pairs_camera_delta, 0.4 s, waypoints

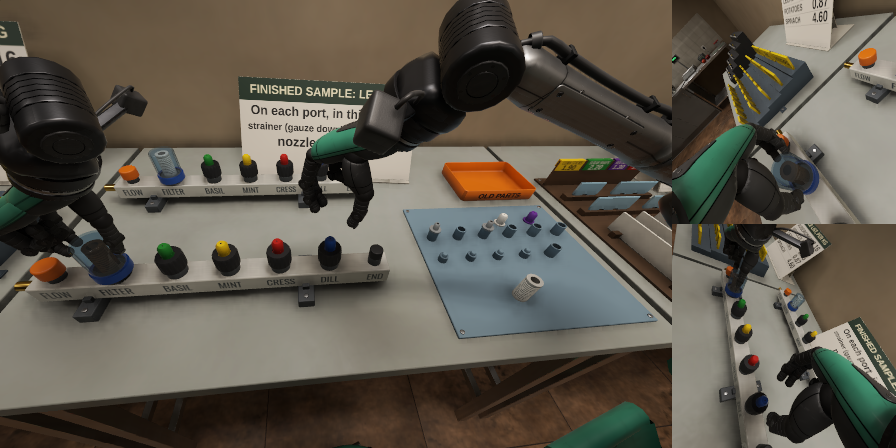R -1 -19 354, -5 72 69, -81 -43 40, 42, tips 15 18 124, 24 75 125, 7 75 125, -10 40 66, -21 39 59. L -339 29 362, -4 72 70, 100 9 -3, 49, tips 17 -16 124, 23 -81 125, 5 -78 125, -10 -43 56, -22 -42 51. Base. Head -19 36. Camera 408, 5 -72 -69

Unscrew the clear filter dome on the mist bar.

R: position x=+0 y=+0 z=+0 grip=+1 thumb thumb_x=+0 thumb_y=+0 thumb_z=+0 index index_x=+0 index_y=+0 index_z=+0 middle middle_x=+0 middle_y=+0 middle_z=+0 ring ring_x=+0 ring_y=+0 ring_z=+0 little little_x=+0 little_y=+0 little_z=+0 | L: position x=+2 y=+1 z=+0 rotation rx=-2.1 ry=+35.2 rz=+33.2 grip=+5 thumb thumb_x=-2 thumb_y=+2 thumb_z=+0 index index_x=+1 index_y=-1 index_z=+0 middle middle_x=+2 middle_y=-3 middle_z=+0 ring ring_x=+0 ring_y=+2 ring_z=+7 little little_x=+1 little_y=+2 little_z=+7 | base forward=+0 left=+0 turn_left=+0.0
